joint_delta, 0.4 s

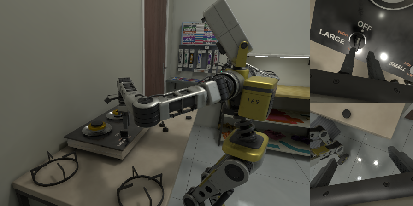R joints 115 115 -93 121 -69 93 -43, 275 -413 234, 28 38 -88, 81 -59 0, 110. L joints 66 70 -62 103 -97 96 -115, 420 365 136, 0 -1 -100, 57 -82 1, 26. Torso joints 401. Base. Camera -187 874 517, 61 -73 -32, -77 -64 2

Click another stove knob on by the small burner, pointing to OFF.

R500500500500500500500501 L523412509587499557898500 B500500500
